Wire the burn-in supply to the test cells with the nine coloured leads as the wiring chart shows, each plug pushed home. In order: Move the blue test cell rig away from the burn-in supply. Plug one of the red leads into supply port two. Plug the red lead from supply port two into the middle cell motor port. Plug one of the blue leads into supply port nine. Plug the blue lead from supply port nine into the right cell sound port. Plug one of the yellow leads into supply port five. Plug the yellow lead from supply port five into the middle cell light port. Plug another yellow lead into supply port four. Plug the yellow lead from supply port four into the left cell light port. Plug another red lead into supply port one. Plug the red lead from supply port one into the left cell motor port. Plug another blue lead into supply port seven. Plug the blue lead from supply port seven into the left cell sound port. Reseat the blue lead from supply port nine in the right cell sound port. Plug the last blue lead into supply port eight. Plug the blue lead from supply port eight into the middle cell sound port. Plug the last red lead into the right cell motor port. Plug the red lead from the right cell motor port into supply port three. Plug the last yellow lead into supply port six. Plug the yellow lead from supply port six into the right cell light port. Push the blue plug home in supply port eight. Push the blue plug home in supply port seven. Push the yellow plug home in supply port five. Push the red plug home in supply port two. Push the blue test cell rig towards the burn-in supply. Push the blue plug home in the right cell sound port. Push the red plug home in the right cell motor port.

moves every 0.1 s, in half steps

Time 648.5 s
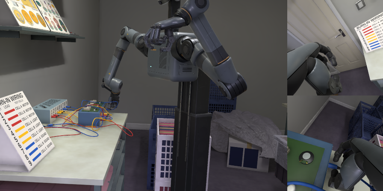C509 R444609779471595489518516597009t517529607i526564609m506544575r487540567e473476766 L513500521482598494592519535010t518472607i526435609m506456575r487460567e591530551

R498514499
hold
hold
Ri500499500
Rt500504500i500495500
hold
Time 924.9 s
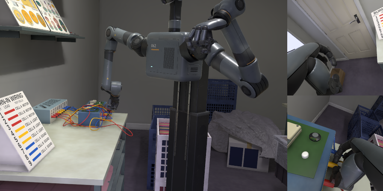C509 R445610769471596495518511598000t517537607i525559609m506544570r487540563e452477745 L549500516484598489580519557010t518472607i526435609m506456575r487460567e618530564

R481500492
R472500491t501508496i499491495m500500499
R475500490
R485500494t503509496i499489494m500500499r500500499
R495502497
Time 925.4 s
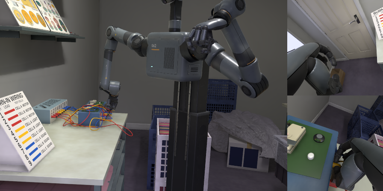C509 R443609769471596495519511598000t516539606i525560609m506544569r487541562e452476745 L549500516484598489580519557010t518472607i526435609m506456575r487460567e617530564

R503502499t503509496i499488493m500500499r500500499
R506502499t502505497i499491495m500500501r500500501
Rt502498500i500497498m500500504r500499504
R504502498t501494501i500501499m500500506r500499505
Rt501493501m500500505r500499505
